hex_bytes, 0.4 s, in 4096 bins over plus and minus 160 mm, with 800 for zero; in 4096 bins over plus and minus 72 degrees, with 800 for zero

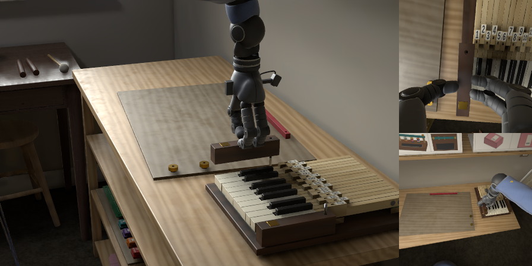R 101 592 1424, 0 100 2, 32 1 -95, 22, tips 0 -25 160, 15 19 161, -15 20 161. Base. Camera 714, 0 37 93, 100 1 0

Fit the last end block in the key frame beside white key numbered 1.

805800855800800800F44800800800800800800800800800800800800
